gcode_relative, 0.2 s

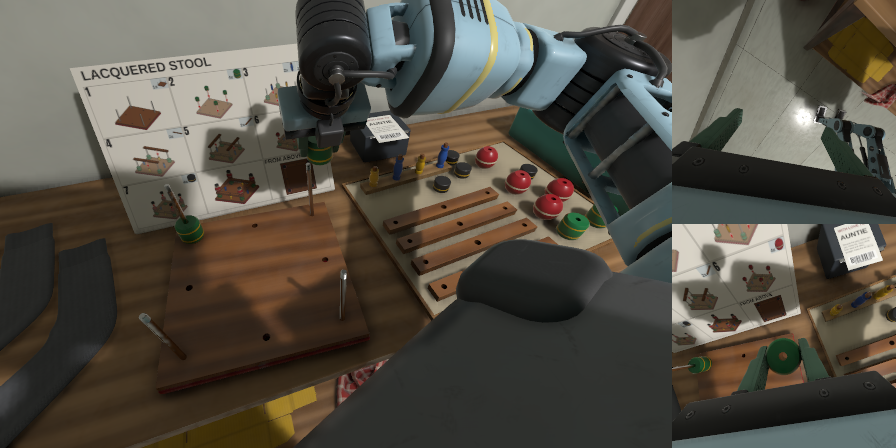R 544 -299 187, 44 -21 -87, -42 -91 0, 40. L 303 548 156, 0 0 -100, 0 -100 0, 110. Base. Head -39 47. Camera 192 -50 462, 53 -43 -73, -63 -78 0

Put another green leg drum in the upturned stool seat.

T1 G91 G1 X14.2 Y7.1 Z-5.7 A0.0 B0.0 C0.0 S1.2
